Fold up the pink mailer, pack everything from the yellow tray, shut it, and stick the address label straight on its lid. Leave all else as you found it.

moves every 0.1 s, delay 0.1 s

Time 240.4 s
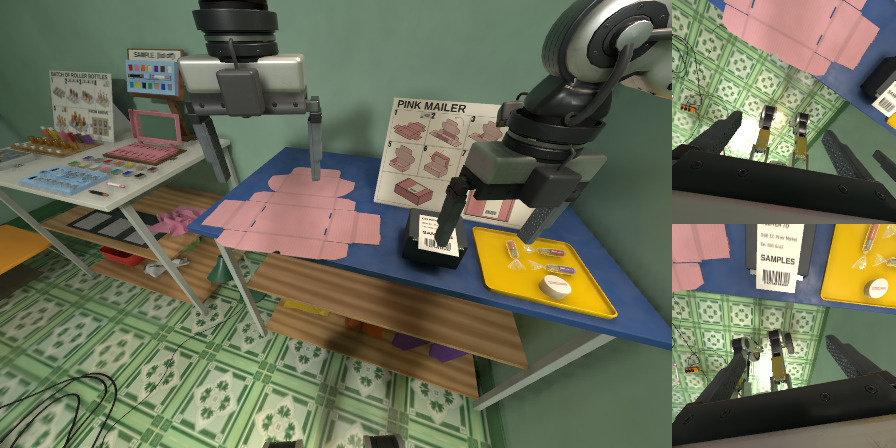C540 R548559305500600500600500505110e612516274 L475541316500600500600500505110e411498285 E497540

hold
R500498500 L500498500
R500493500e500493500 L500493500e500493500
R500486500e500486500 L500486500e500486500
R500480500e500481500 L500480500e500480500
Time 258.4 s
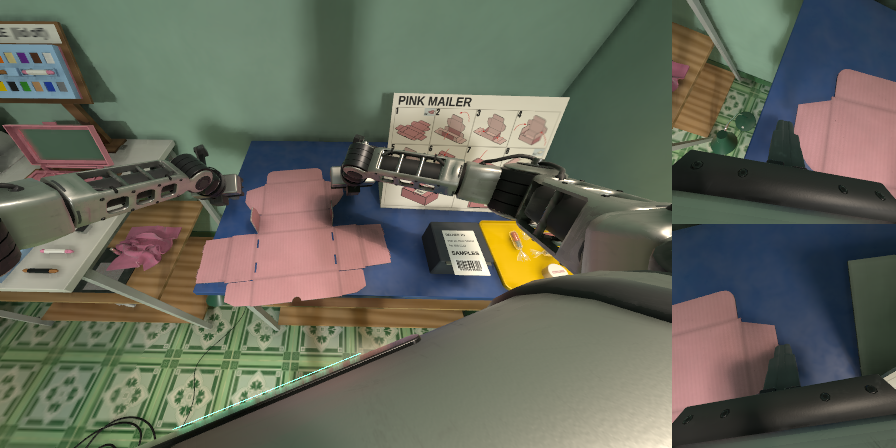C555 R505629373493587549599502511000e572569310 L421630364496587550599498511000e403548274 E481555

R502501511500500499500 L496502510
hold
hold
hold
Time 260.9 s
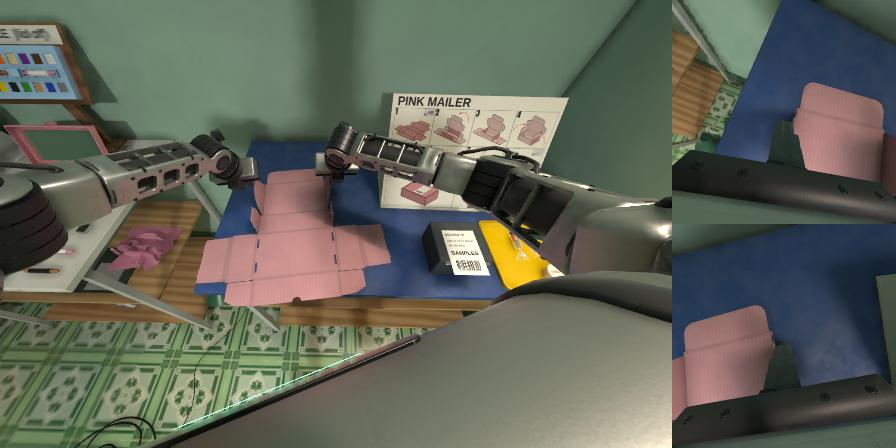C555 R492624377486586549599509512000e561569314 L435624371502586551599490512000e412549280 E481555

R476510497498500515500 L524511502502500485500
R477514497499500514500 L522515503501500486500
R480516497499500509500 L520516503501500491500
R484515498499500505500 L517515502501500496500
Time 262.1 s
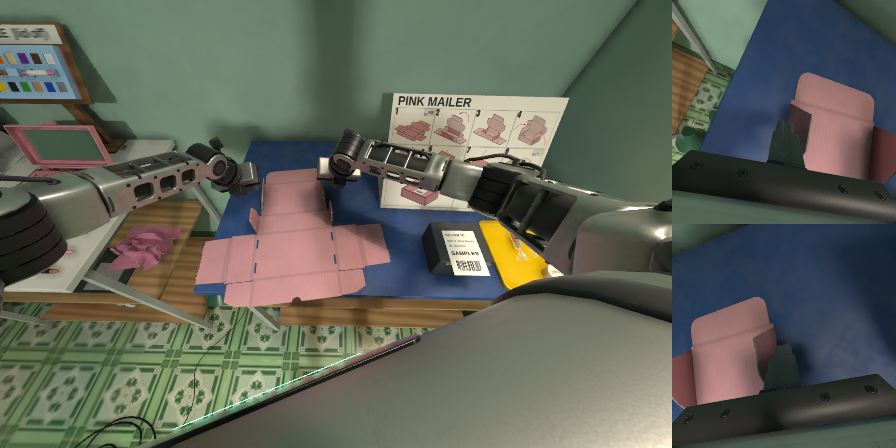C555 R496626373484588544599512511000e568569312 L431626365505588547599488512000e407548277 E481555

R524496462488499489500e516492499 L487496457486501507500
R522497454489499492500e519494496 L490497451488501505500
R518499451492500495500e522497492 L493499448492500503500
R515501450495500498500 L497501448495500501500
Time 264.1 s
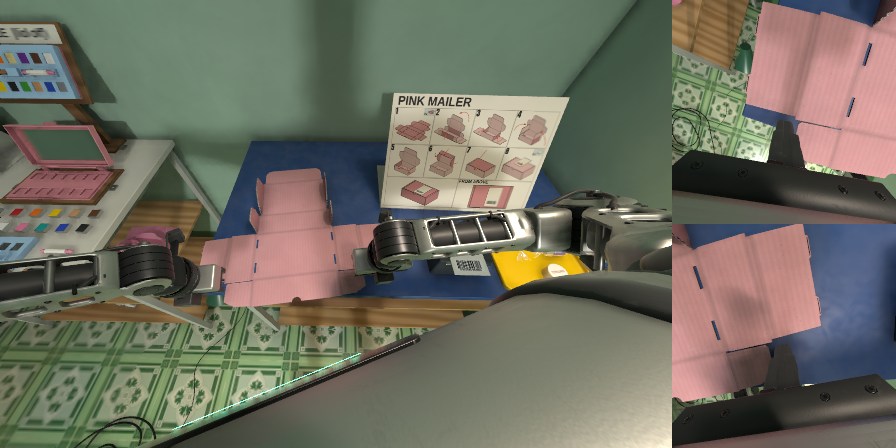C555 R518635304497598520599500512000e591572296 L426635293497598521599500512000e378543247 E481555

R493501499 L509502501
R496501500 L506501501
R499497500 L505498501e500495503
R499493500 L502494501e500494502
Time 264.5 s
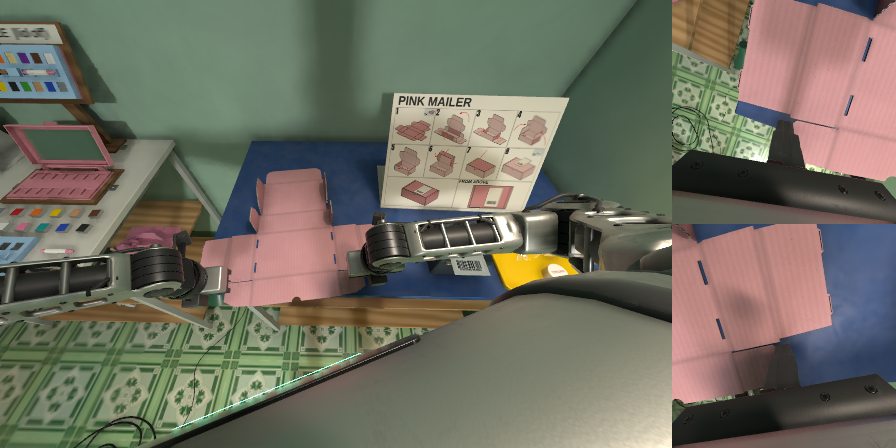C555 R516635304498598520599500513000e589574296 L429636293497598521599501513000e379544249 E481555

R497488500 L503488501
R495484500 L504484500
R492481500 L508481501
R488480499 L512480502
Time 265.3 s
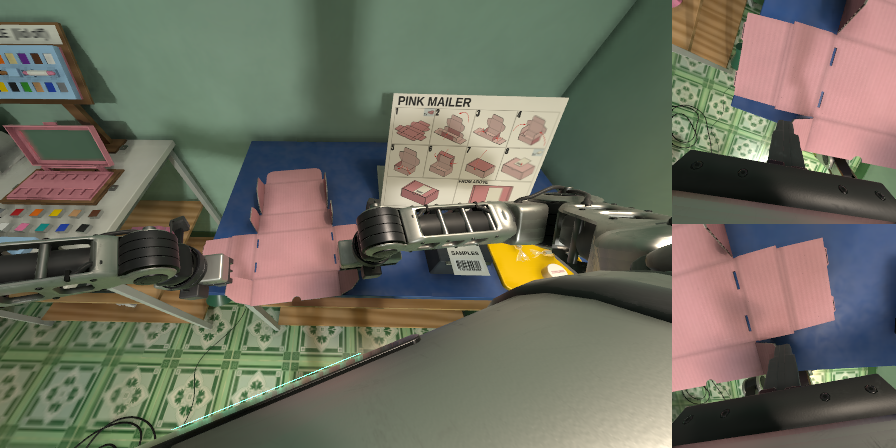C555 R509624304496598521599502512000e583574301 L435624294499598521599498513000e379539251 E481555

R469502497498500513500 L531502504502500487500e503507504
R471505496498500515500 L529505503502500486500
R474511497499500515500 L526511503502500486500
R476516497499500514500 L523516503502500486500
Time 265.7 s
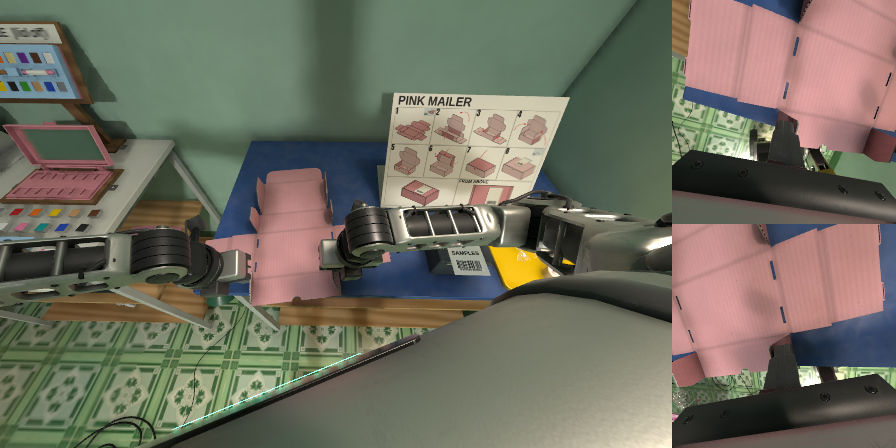C555 R496624302478596518597520512000e580578300 L448624295517596523597480512000e380541253 E481555

R482519497499500509500 L518519503501500490500
R488519498499500505500 L512519502
R494515499 L507515501500500499500
R501508500500500500500 L499507499
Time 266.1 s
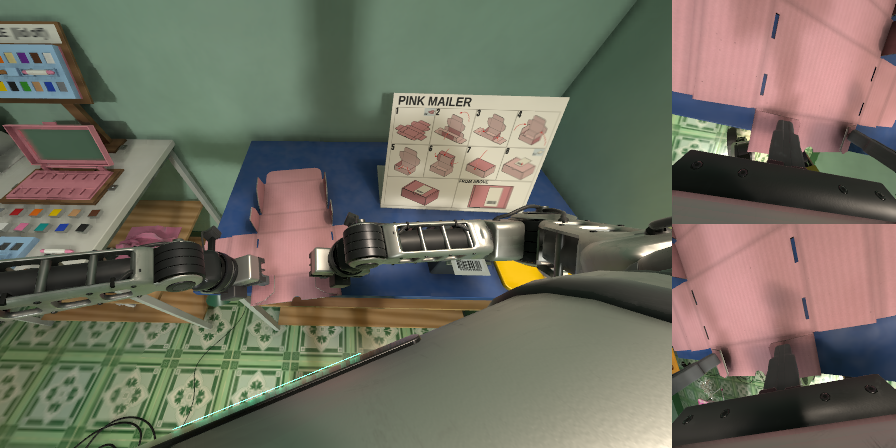C555 R488631301465592517593534511000e580582296 L456632297530592524593466512000e383549253 E481555

R519493502501500495500e510489505 L481493497500500505500
R537483504501500489500 L462482494499500511510
R543482508500499485500 L457477493502500516508e487474487
R538488513498499481500 L463479493506499520517
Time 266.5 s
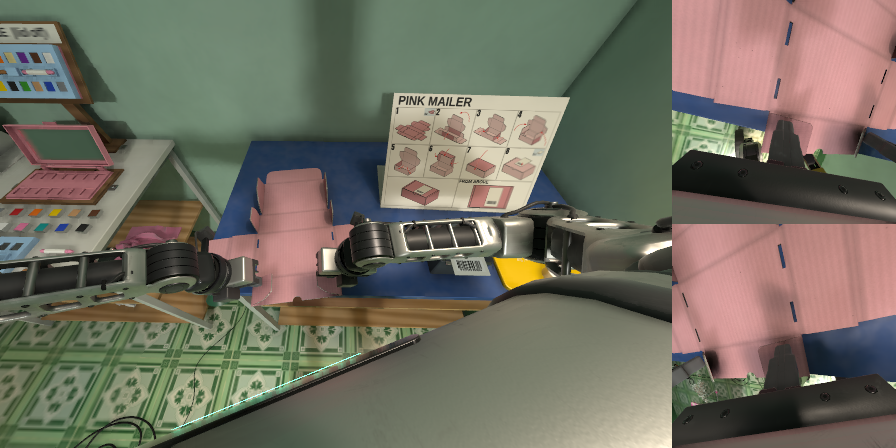C555 R495630301471594517595527512000e583578297 L449630295523594524596473512004e380546250 E481555

R521494524494499481500 L480477498513498519500
R502497533491499484517 L497475503520498516516
R488498539489500490500 L511481506524498511500
R481500542489500494521 L518489507526499507504e514526513
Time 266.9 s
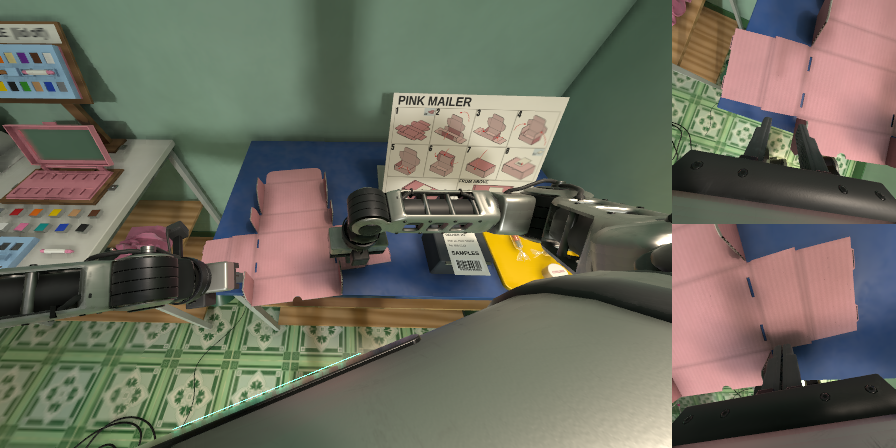C555 R504626311495599510599504513015e579574304 L439620294498591541599497512037e378542248 E481555

R478501543490500497500 L516505505526499505500e515535509
R478502540492500499500 L510518502527499503500e515542500
R487501525495500500500 L505524500527500503500e514545490
R496500509 L503522499527501503500e513546479
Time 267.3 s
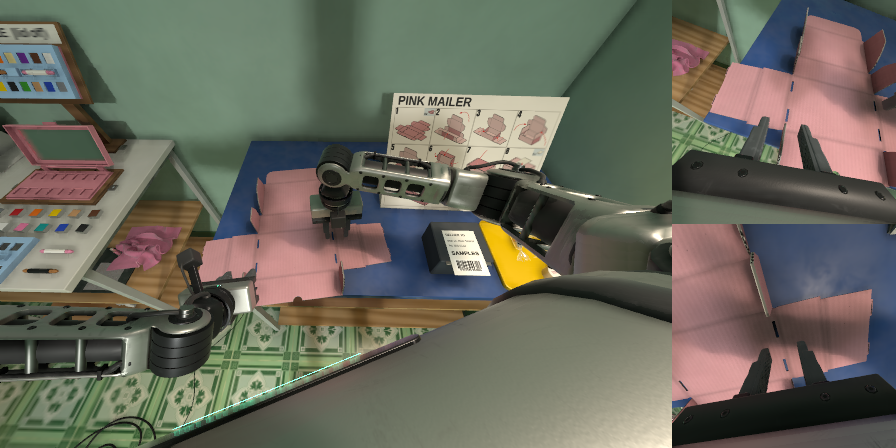C555 R496627328501600494599500513036e565572311 L445621296490569572599500513041e384556251 E481555

R500500501 L502516498527501504500e512544472
L500510497525500504500e512535476
L500504497516500502500
hold
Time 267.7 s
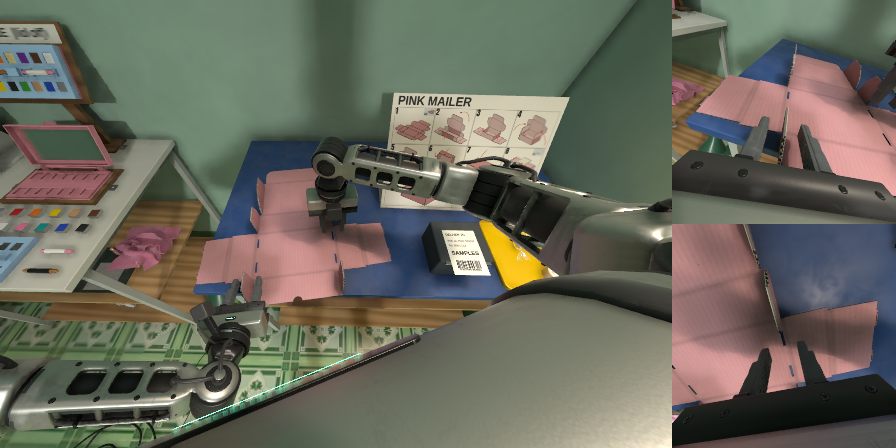C555 R494627331500600493599500513036e563572312 L446628296488536592599500513041e390574242 E481555

hold
hold
R499503513494500499497 L500504502503500501497
R498505526488500498500 L500507503506500501496
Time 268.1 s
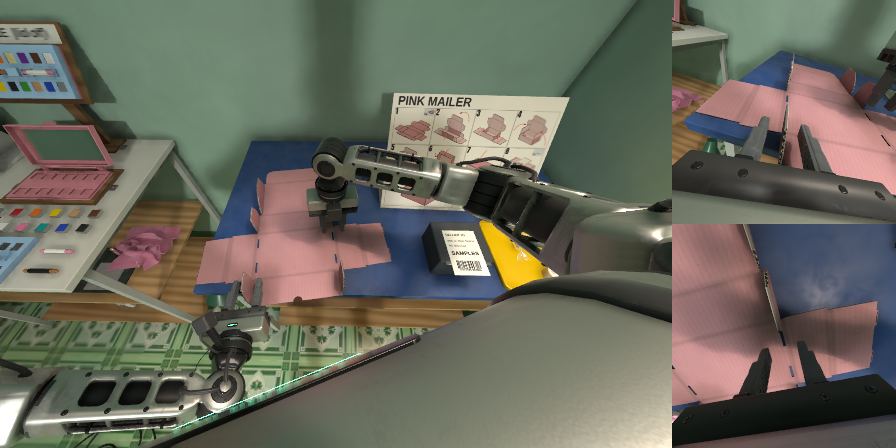C555 R494627330501600493599500513036e563572312 L446628295488531594599500513041e390575241 E481555

R496505532485500498500 L500509503507500501500
R496505530486500498497 L501507502507500501500e507510495
R497504525488500499500 L501504501
R498503521491500499500 L500502500
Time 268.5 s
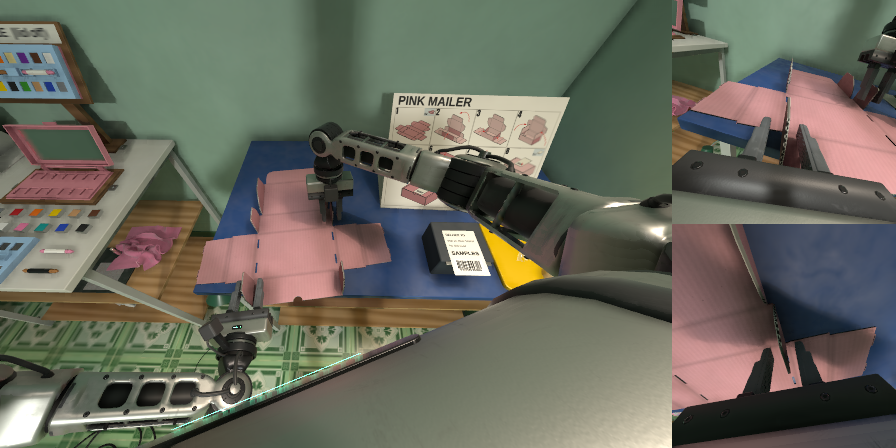C555 R493630344504596471599500513030e546567316 L447632296487521597599500513037e394580240 E481555

R499503519492500499500
R499502514494500499500
R500501506498500499470 L500500500500500500464
hold
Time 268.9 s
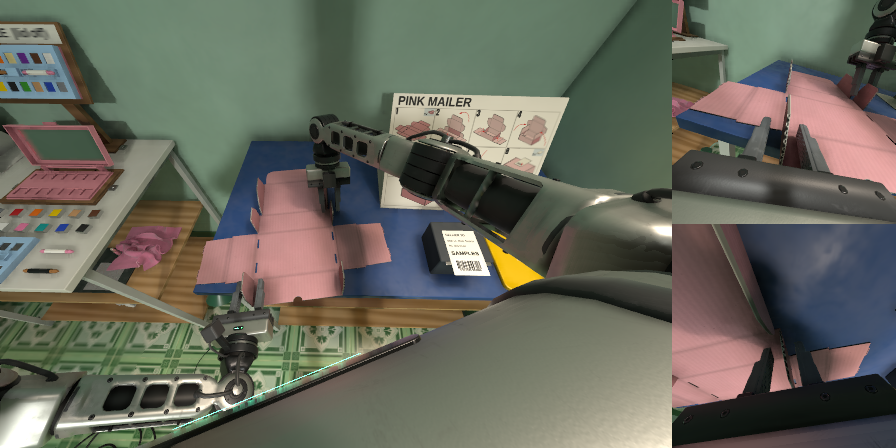C555 R492631350505592461599500513030e533563316 L447632296487521597599500513037e394580240 E481555

hold
R501501501
hold
L499500500496500499500
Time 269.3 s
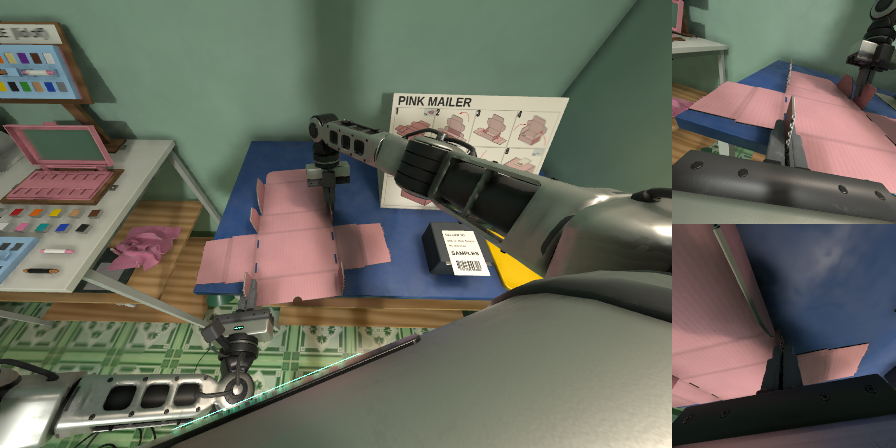C555 R492631350505592461599500513002e533563317 L447632297487521597599500513003e394580240 E481555

L499499501491500499500
R501500501504500500500 L499499502484499498500
R501497500510500501500 L499499503478499498500
R501495498516500502500 L499499504475500497500e487478510
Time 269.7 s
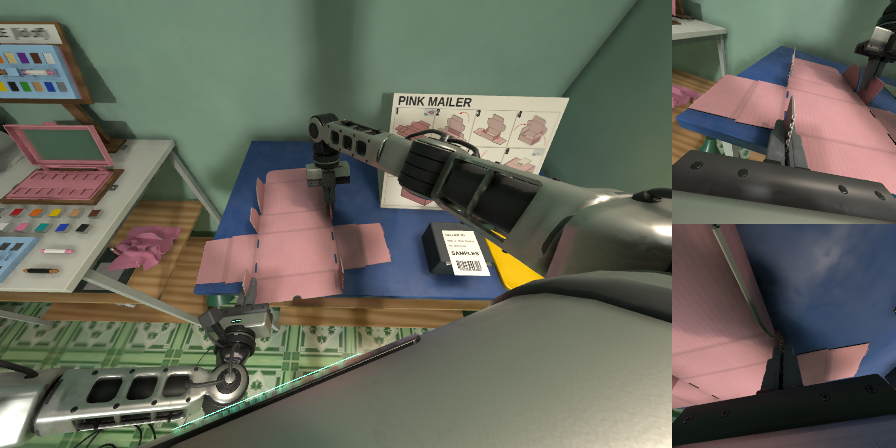C555 R492630350505593464599500513002e534563317 L447631297488537592599500513002e391577240 E481555

R502494496520500502500 L499500504473500497500e488475514
R502493496523500503500 L498501505472499497500e491475516
R501493498525500503500 L497501509470499496500e494473520
R501493500527500503500e532501496 L496502513468499496500e497476519
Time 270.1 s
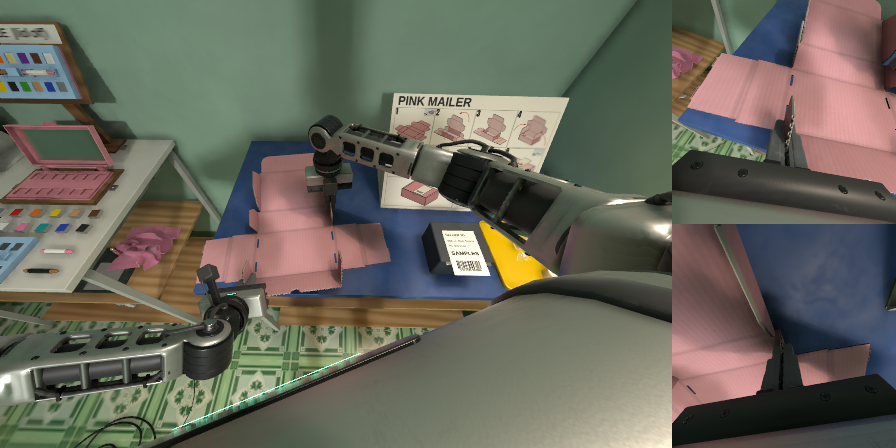C555 R492627348501600493599500513002e552567316 L446631300491570571599500512003e386567245 E481555

R500493502528500503500 L495503517467500497500e502486516
R499493504529500504500 L495503520467500497500e509490522
R499494505529499503500 L494504522468499497500
R499496505529499503500 L494504522469499497500
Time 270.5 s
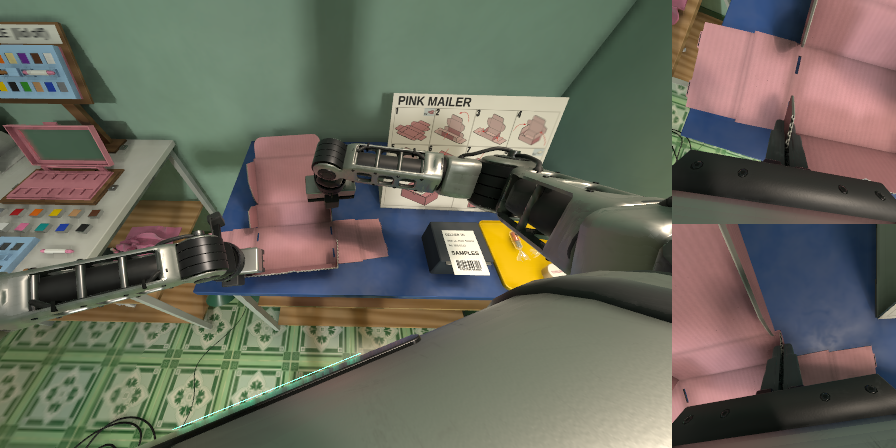C555 R492624350496594535599500511002e563568314 L444631308497595531599500511003e386559253 E481555

R499498503528499503500 L495504520471500498500
R499499500528500502500 L497504516475500498500
R500501498527500502500 L498503512480500499500
R500503495525499502500 L499502507486500499500
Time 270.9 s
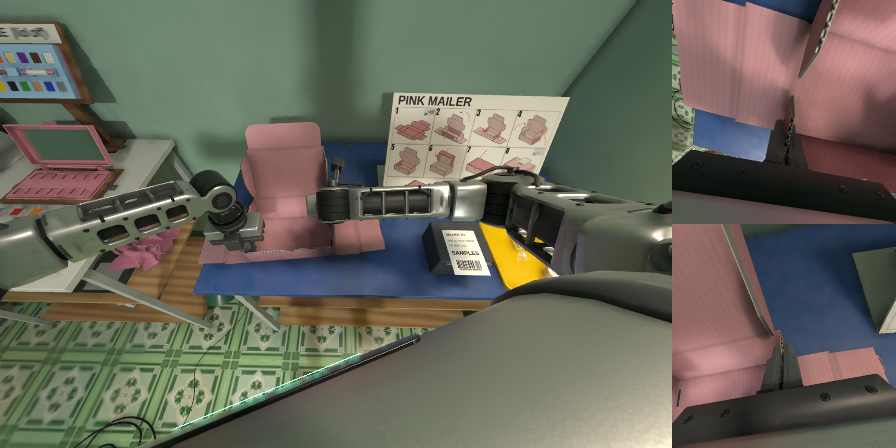C555 R492622350493567573600500510002e567575308 L442632316502599489599500511003e399556268 E481555

R500505493520499502500 L500502503492500499500
R500505492515499501500e498509493 L500501501496500500500
R500506494509499500500
R500506495505499500500
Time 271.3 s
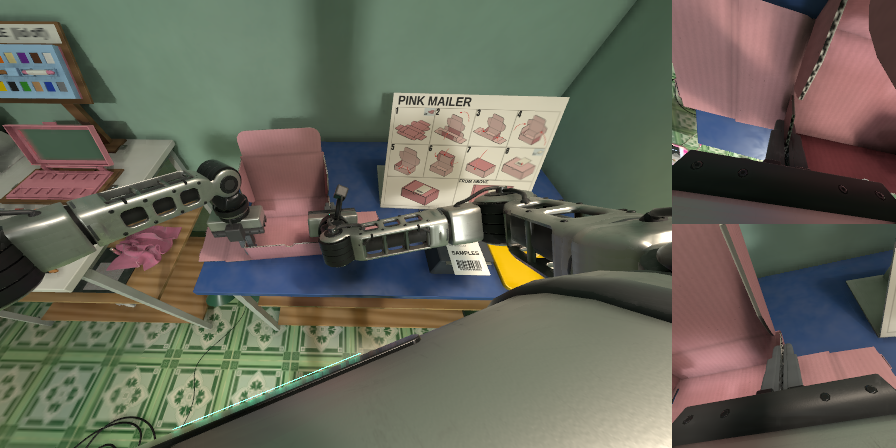C555 R492623347490547588599501511002e567579305 L442633317502598481599500511003e402557271 E481555

R500505498505500500500
R499505499506500500500
hold
L500500500499500500524
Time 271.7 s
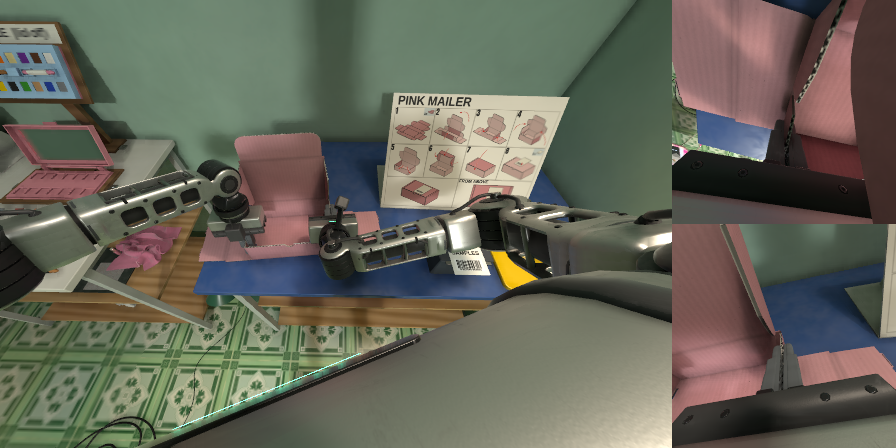C555 R492623347490540591599501510002e566581304 L442633317502598482599500511003e402557271 E481555

hold
hold
hold
L500496501504500500500
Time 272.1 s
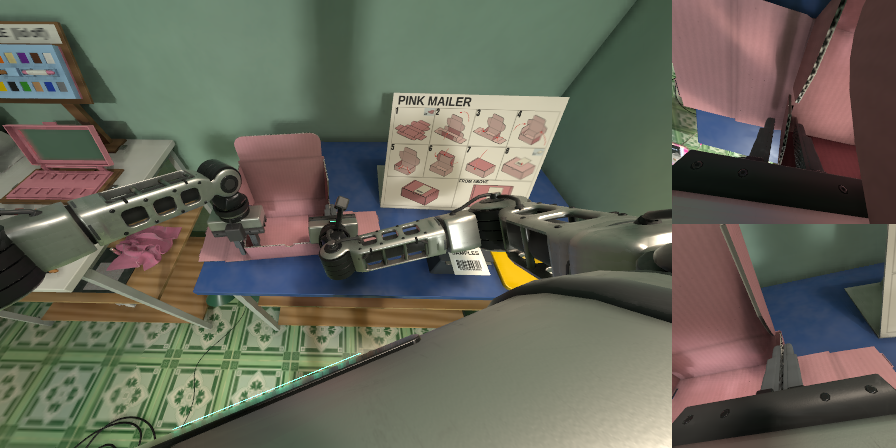C555 R492623347490540591599501511002e566581304 L442633317502598481599500511027e402557271 E481555

L499481504516500502500
L498466506526500503500
L499458506529500503500e468477479
L497459506528500503474
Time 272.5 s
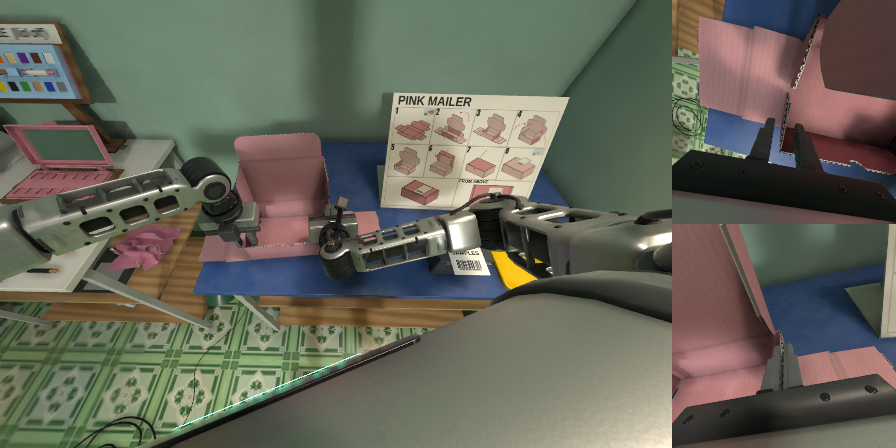C555 R492623347490540591599501511002e566581304 L442623319499600508599500511027e394553266 E481555

L481473509527500503500
L464490512524500502500
L456504512516500501500
L455510509508500501500
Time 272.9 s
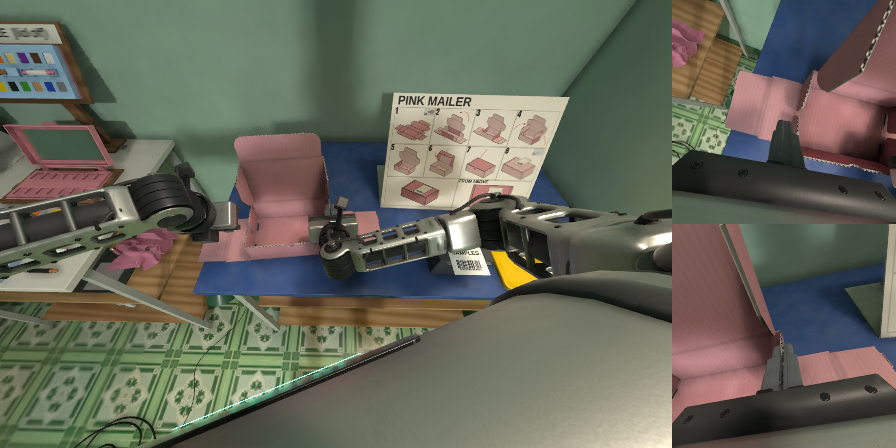C555 R492623347490540591599501511002e566581304 L432613323495590544599500511000e383548254 E481555

L455513507501500500500e489495481
L456515506497500500500
L457515506496500500500
L459517505495500500500
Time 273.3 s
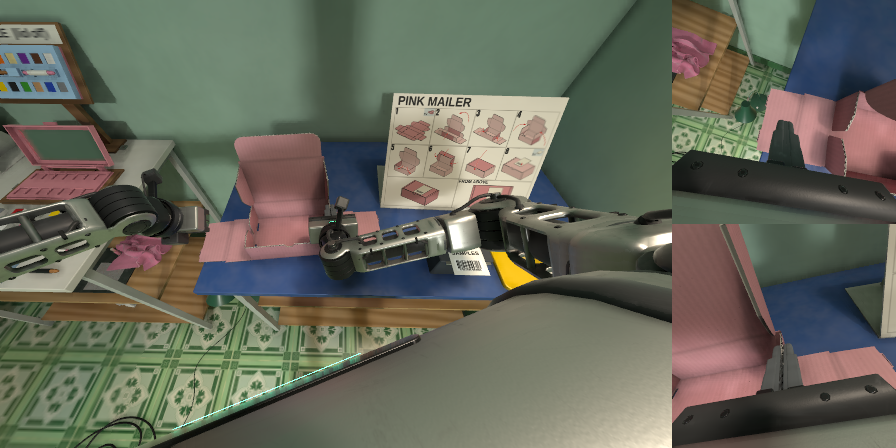C555 R492623347490540591599501511002e566581304 L413619326495589545599500511000e378547245 E481555

L468525504494500499500
L479532503494500499500
L490523501
L497508501
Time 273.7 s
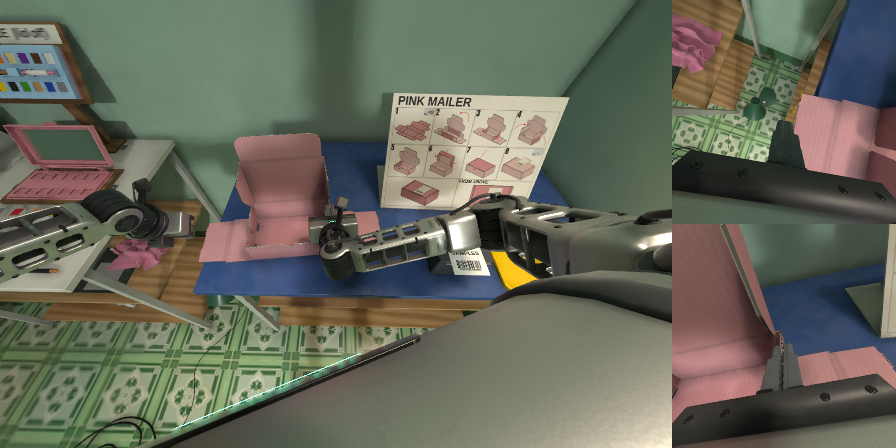C555 R492623347490540591599501511002e566581303 L401630327496593537599500511000e378549245 E481555

hold
hold
L503510501500501500500
L506519501
L508516501
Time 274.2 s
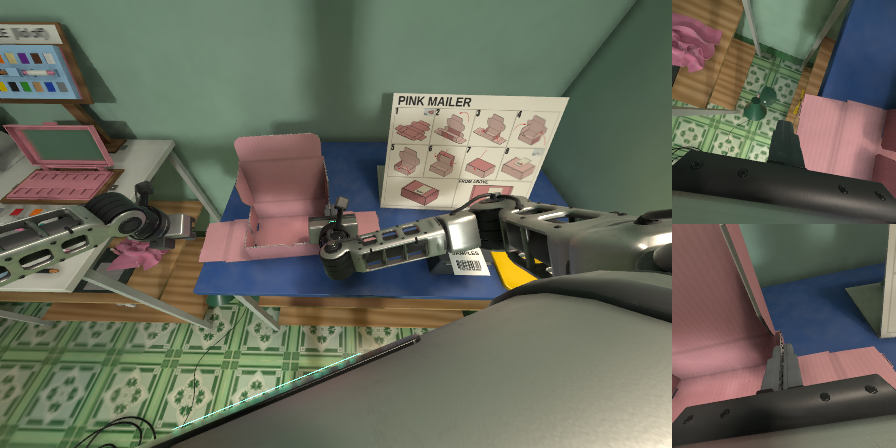C555 R492623347490540591599501511002e566581304 L402633327496593538599500510000e380552247 E481555

L509506501
L507500502
hold
L501496501e499495502
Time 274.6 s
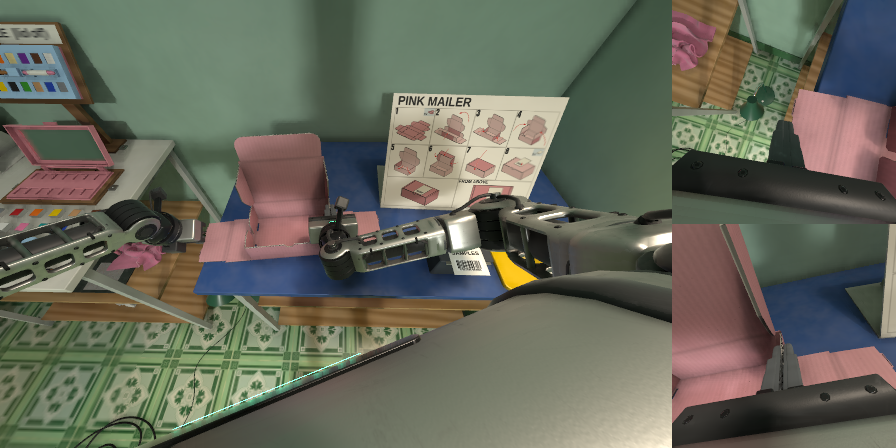C555 R492623347490540591599501511002e566581304 L404636327496593538599500510000e381553248 E481555

L501492501
L502488501
L503487501
L505485501
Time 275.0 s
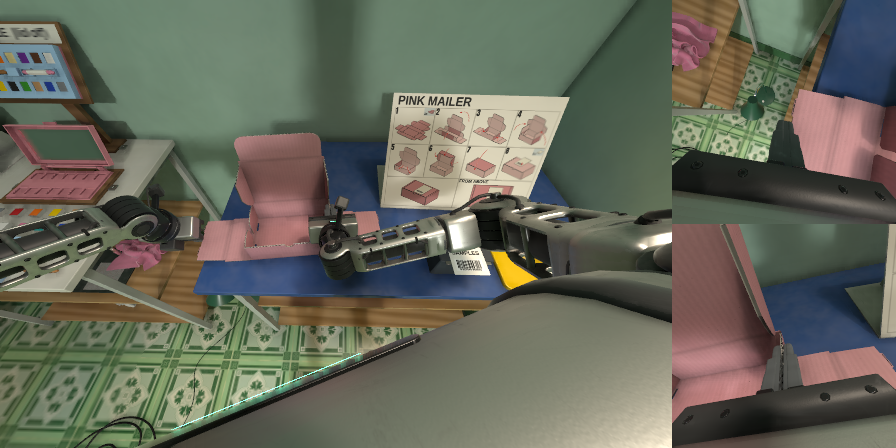C555 R492623347490540591599501511002e566581304 L404632328496593537599500510000e380551248 E481555

L507483501502500500500
L511482502503500500500
L514484502503501499518
L515488502504501495500
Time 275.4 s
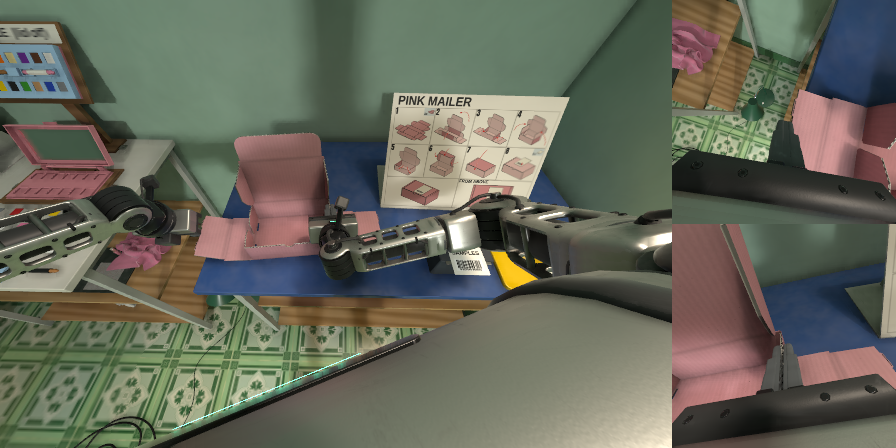C555 R492623347490540591599501511002e566581304 L407625328495592539599501511000e379548247 E481555

L516494502505500491524
L515503501505500488500
L514506501506500485519
L511501501506499482500
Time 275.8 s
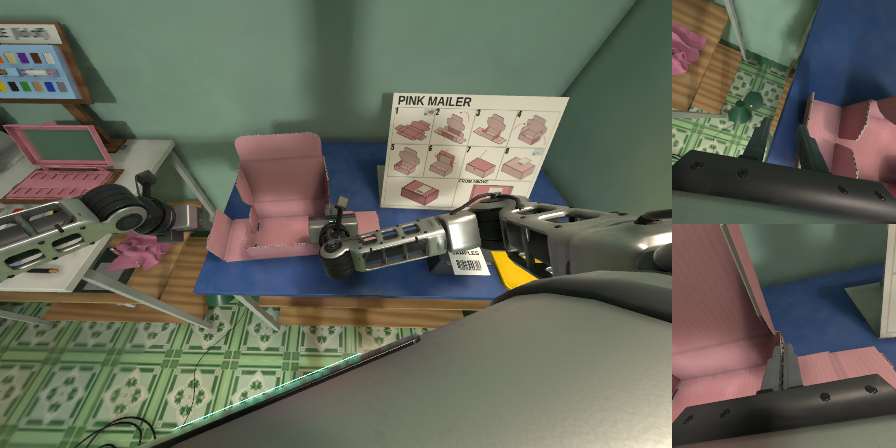C555 R492623347490540591599501510002e566581304 L412622328504589545599490510036e377548244 E481555

L509494501506499482516e494499485
L512491501506499482500e495498487
L518491502507498482500
L526494503506498482500
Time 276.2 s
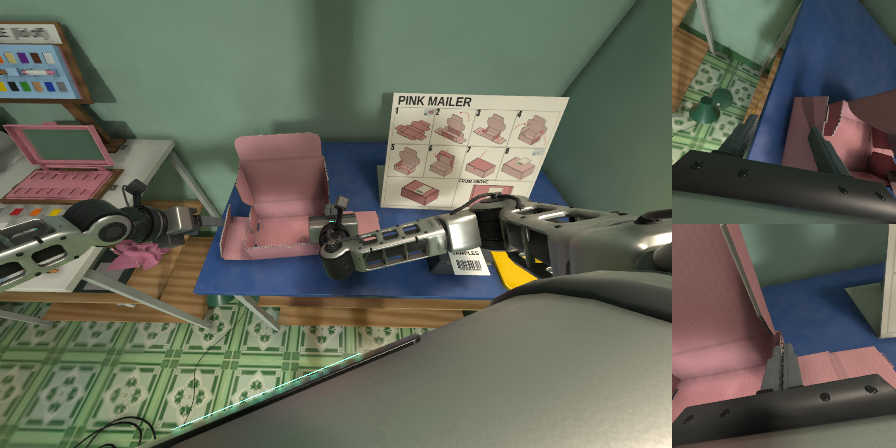C555 R492623347490540591599501511002e566581304 L417620329526580553593464510070e375549238 E481555

L533496504505498484500
L535499504504499490500
L533502503503499496496
L530504502501500501500
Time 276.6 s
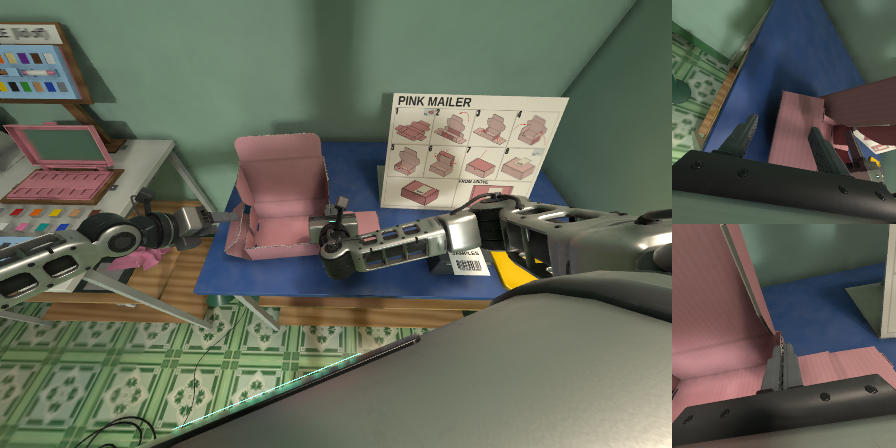C555 R492623347490540591599501511002e566581304 L429618330540569561582444509070e376554237 E481555

L529506502499500505490
L526507502499500510500
L520506502500499514497
L512508505499499519500
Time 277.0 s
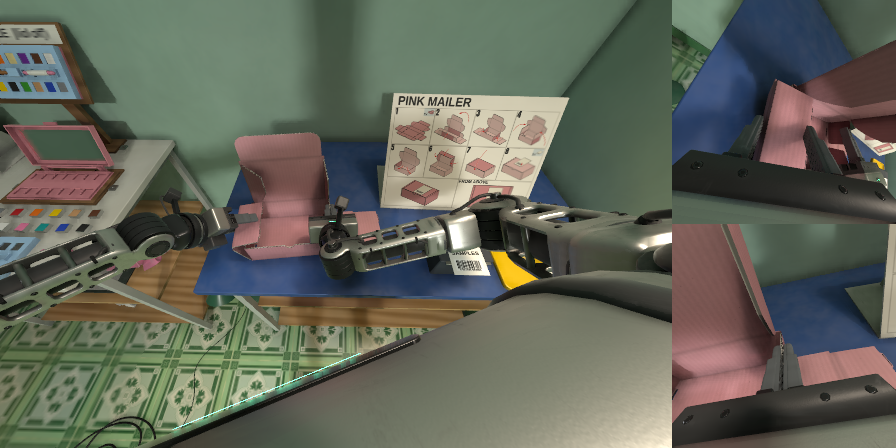C555 R492623347490540591599501511002e566581304 L441620331536570562586449509056e381560241 E481555

L506513507498500522489
L500519508498500522500e518506525
L498523507498500520490
L494521506500499517490
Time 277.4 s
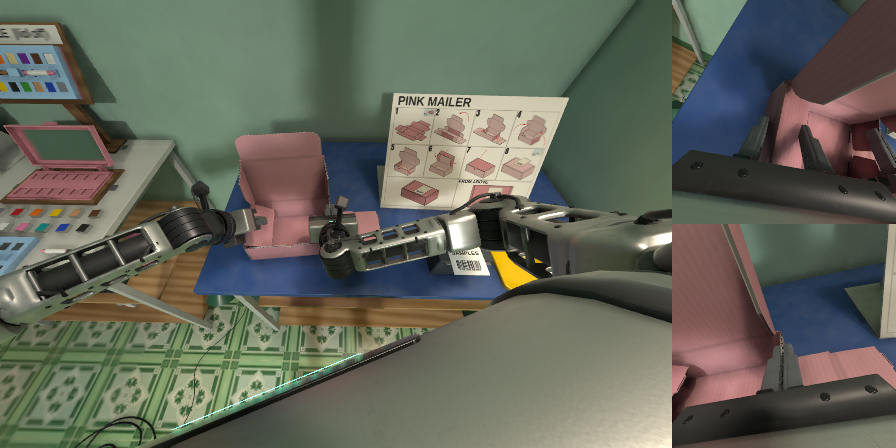C555 R492623347490540591599501510002e566581304 L445624333514578561596475509043e387565250 E481555

L495516505502500513491
L492509504502500511500
L493504503501500508490
L491502503502499505490
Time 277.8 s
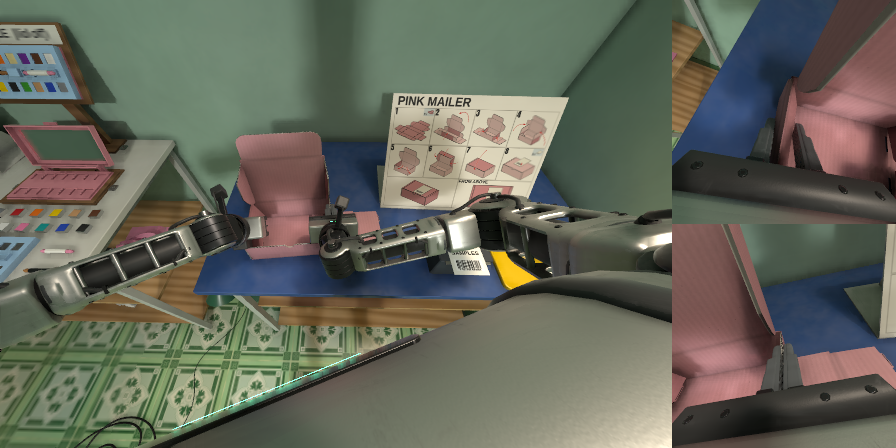C555 R492623347491540591599501510002e566581304 L443629335498578563599495509026e392567254 E481555

L493500503504499503491
R499505500 L494499502505499502491
L496498502505499501494
L497498502503499501494
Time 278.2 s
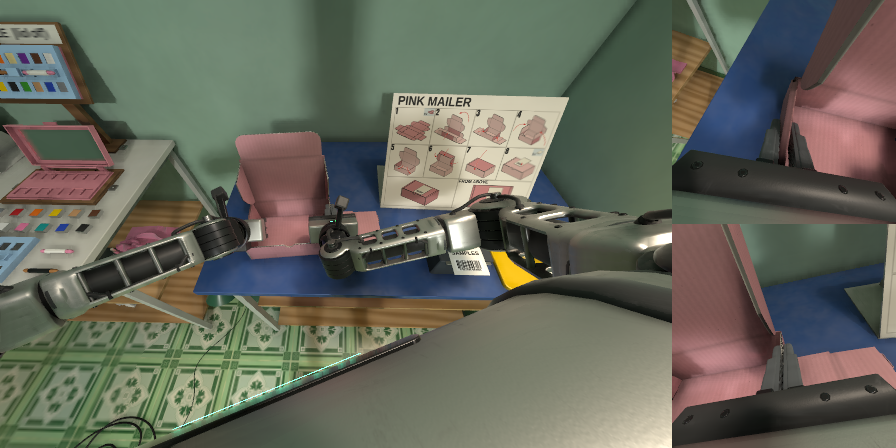C555 R492623347490540591599501510002e566581304 L441629335494575566600499509012e392568253 E481555

L498498502502499501495
L498499502501499501495
hold
hold
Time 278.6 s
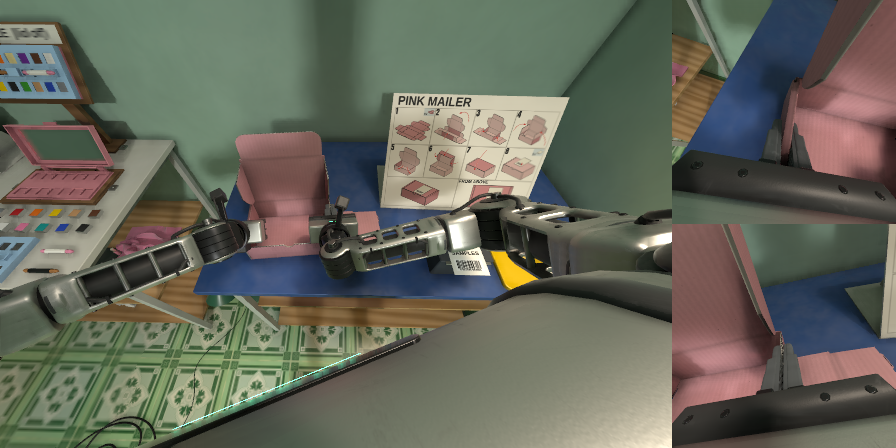C555 R492623347490540591599501510002e566581304 L441629335494574567600500509009e392569253 E481555

L498504502503499500508
L498510502505499500500
L498516502
L498521501501499501508
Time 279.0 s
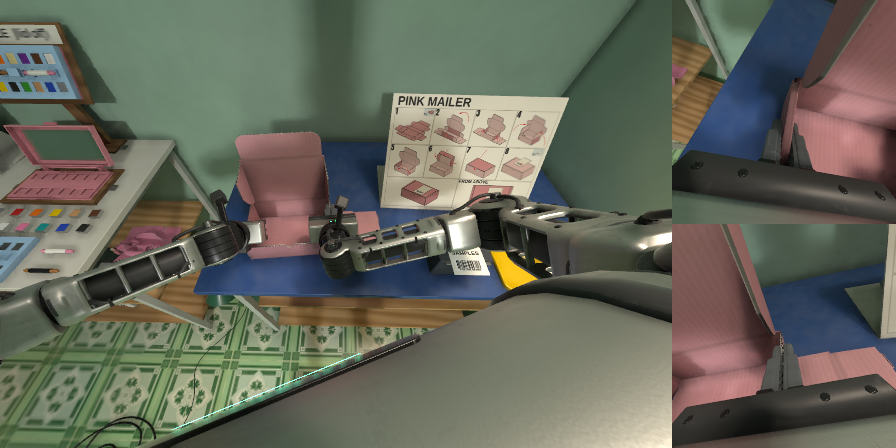C555 R492623347490540591599501510002e566581304 L441630336494571570600500509010e392570252 E481555

L498522500
Le504505500
hold
hold
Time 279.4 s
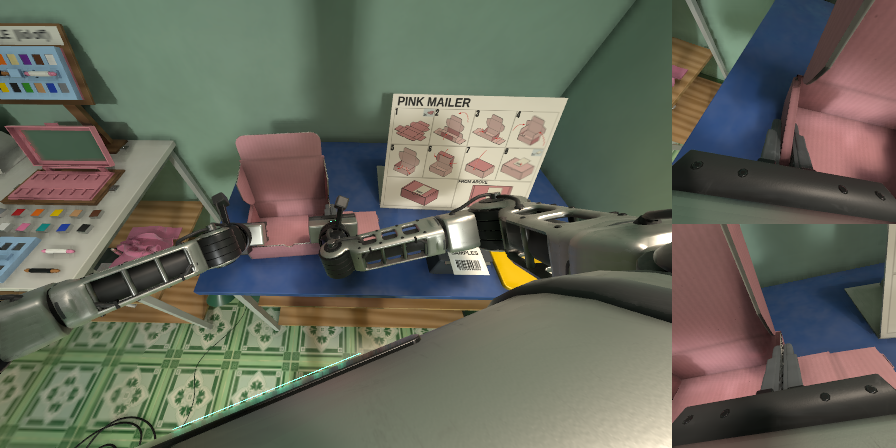C555 R492623348490540591599501510002e566581304 L440631336493572570600500510010e392570253 E481555

R499502502500500500500
hold
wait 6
R499502502500500500524 L498517501
L498514501
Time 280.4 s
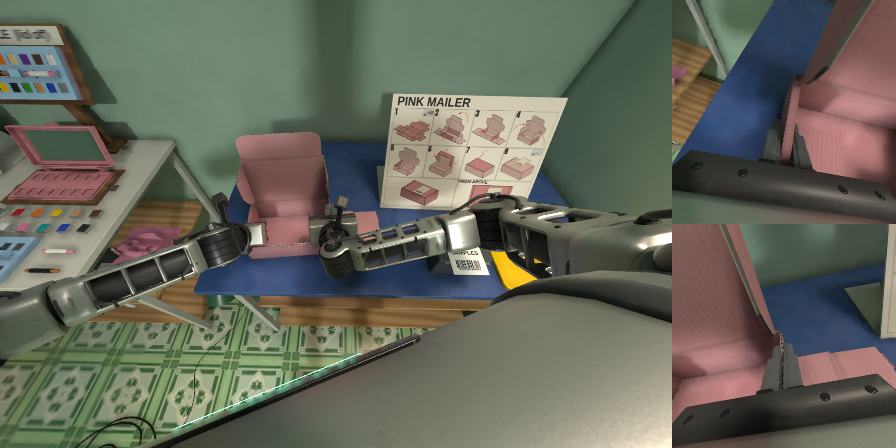C555 R492623347490540591599501510002e566581304 L440631336493572569600500510010e392570253 E481555

R500500501499500499500 L498511501
R501493497495500498500 L498510501
R502484492490501498500
R502479481482501498500
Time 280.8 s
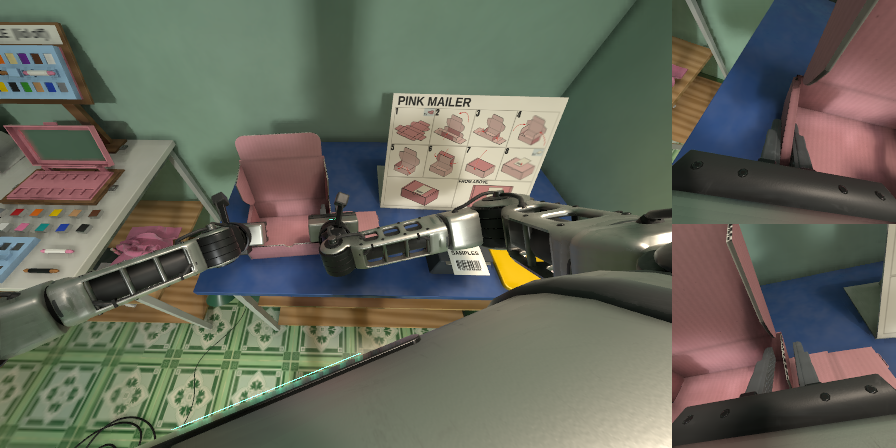C555 R492620345491547588599500510026e568579305 L440631336493572569600500510010e392570253 E481555

R505480473477501498491
R520487478478500498500e520485504
R536495490480500498483e536478501
R544501498482500498500
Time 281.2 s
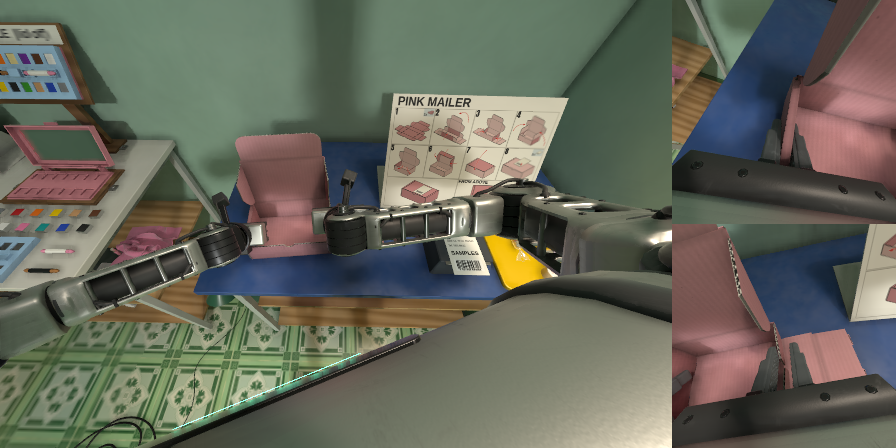C555 R498614337493569572600500510002e572576306 L441631336493572569600500510010e393570253 E481555

R545506501484500498500
R544511504486500498500
R543514507487500498500
R542515509487501499500
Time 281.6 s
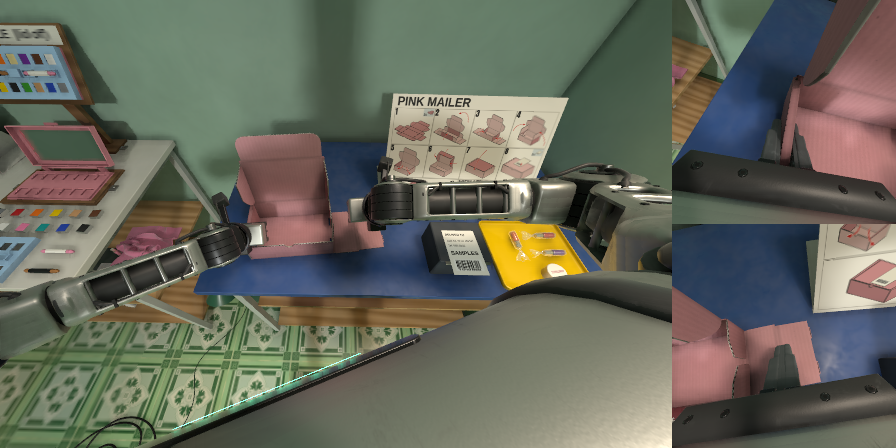C555 R517616337494584555599500510000e590565303 L440631336493572569600500510010e392570253 E481555

R540517509488501499500
R530526507490500499500
R518533504491500499500e505497497
R509524502
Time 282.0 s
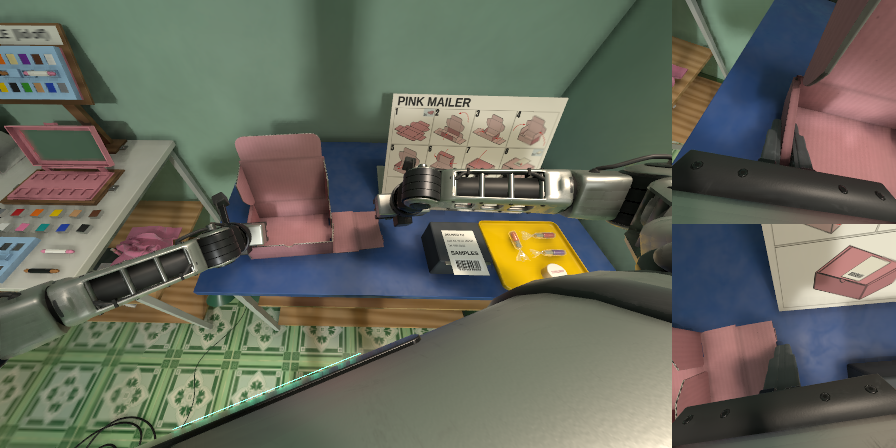C555 R533628340496592539600500510000e601558297 L440631336493572569600500510010e392570253 E481555

hold
R500502500
hold
hold
hold
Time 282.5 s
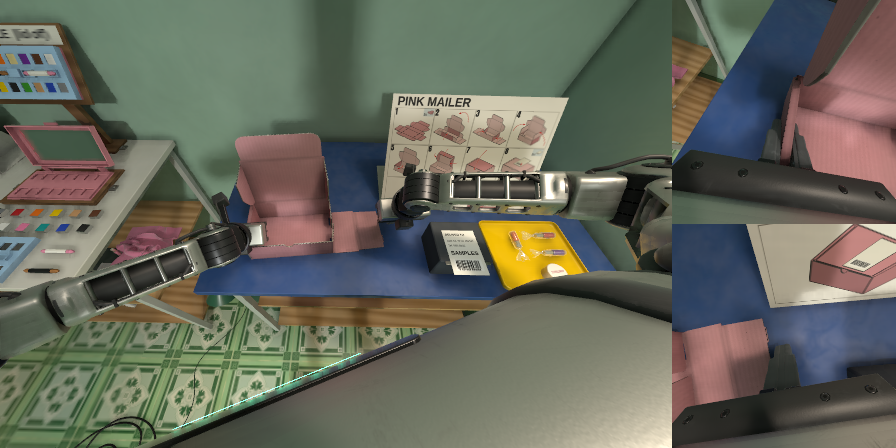C555 R533630340496593538600500510000e601558297 L440631336493572569600500510010e392570253 E481555

R499501501
R498501502
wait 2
R500501501
hold
R498507500
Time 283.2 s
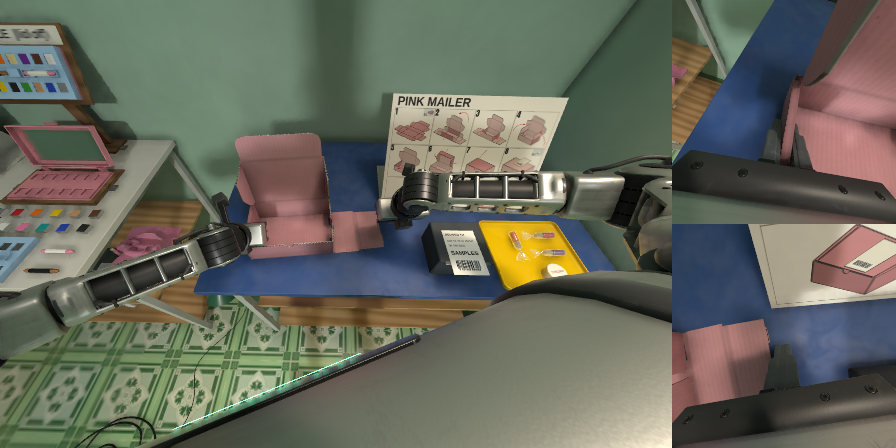C555 R533630341496592538600500510000e600558297 L440631336493572569600500510010e392570253 E481555

R495517499
R492518499499501500500
R490510499
R491503500
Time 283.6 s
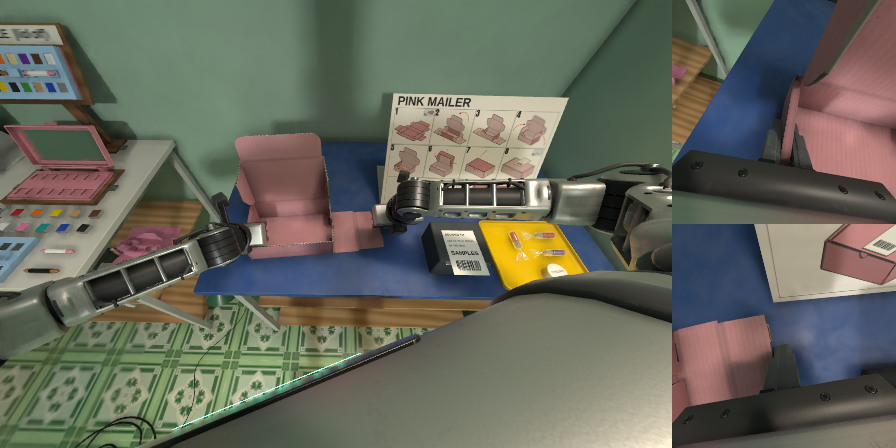C555 R531635340497593537600500509000e598561298 L440631336493572569600500510010e392570253 E481555

hold
R498498501
R498494501
R498490501
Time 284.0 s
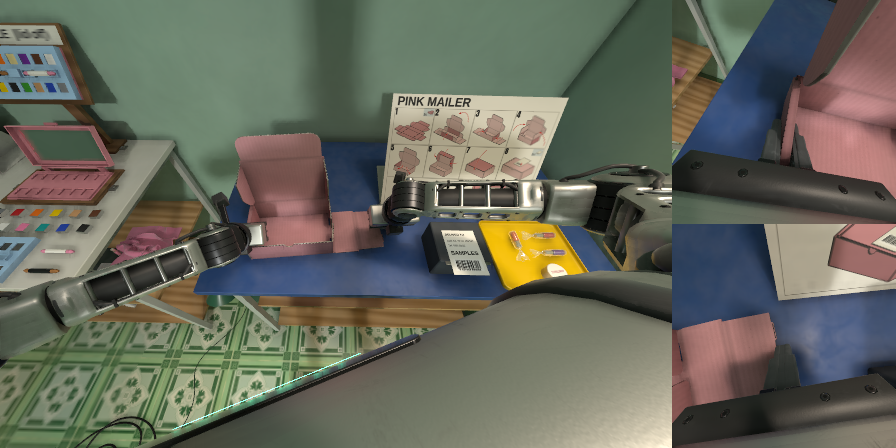C555 R529635340497593537600500509000e597563299 L440631336493572569600500510010e392570253 E481555

R497488501
R495486501501500500500
R493484500
R490483500502500501500
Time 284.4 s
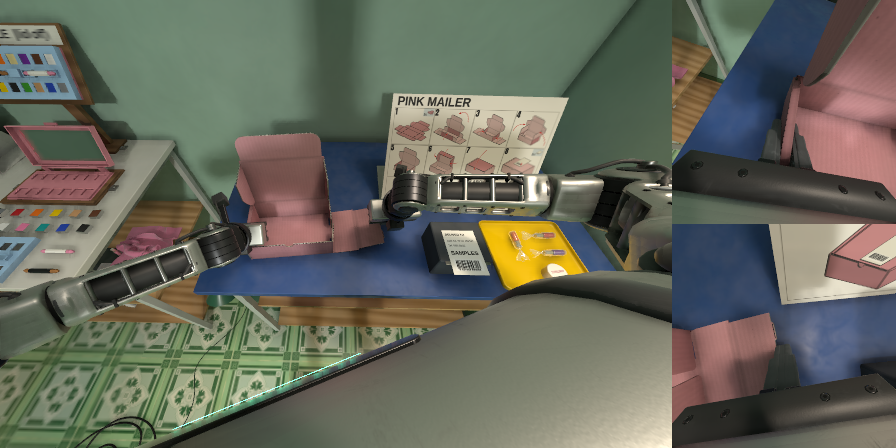C555 R528628340498592538600499508000e597561299 L440631336493572569600500510010e392570253 E481555

R487483499502499501500
R485486499503499503518
R484491499503500507500
R484499499503500512522 L499510500502500500500
